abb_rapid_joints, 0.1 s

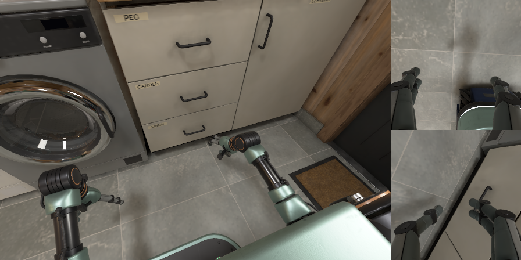R joints 0 19 100 29 -64 -33, 552 -294 274, 57 18 -80, 64 52 57, 48, tips 0 -33 146, 12 32 147, -12 32 147. L joints 6 0 109 0 -115 90, 432 237 295, 0 0 -100, 0 -100 0, 126, tips 0 75 145, 12 -74 147, -12 -74 147. Torso joints 190. Base. Head -20 48. Camera 126 -27 949, 63 -23 -74, -34 -94 0
T_ROB_R: MoveAbsJ [0.4,19.4,100.1,28.9,-64.3,-33.1], vmax, fine, tool0;
T_ROB_R: g_MoveTo 48.5;
T_ROB_R: Set_thumb [0.0,-33.5,145.7];
T_ROB_R: Set_index [11.5,32.1,146.8];
T_ROB_R: Set_middle [-11.5,32.1,146.8];
T_ROB_L: MoveAbsJ [6.0,-0.1,109.2,-0.2,-115.2,89.9], vmax, fine, tool0;
T_ROB_L: g_MoveTo 126.1;
T_ROB_L: Set_thumb [0.0,75.2,145.4];
T_ROB_L: Set_index [11.5,-74.1,146.5];
T_ROB_L: Set_middle [-11.5,-74.1,146.5];
Set_torso [189.6];
Set_base [0.0,0.0,0.0];
Set_head [-19.9,48.0];

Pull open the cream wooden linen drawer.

T_ROB_R: MoveAbsJ [2.1,15.2,96.8,24.7,-58.8,-27.9], vmax, fine, tool0;
T_ROB_R: g_MoveTo 49.6;
T_ROB_R: Set_thumb [0.0,-34.1,145.8];
T_ROB_R: Set_index [11.5,32.6,147.0];
T_ROB_R: Set_middle [-11.5,32.6,147.0];
Set_base [0.1,0.0,0.0];
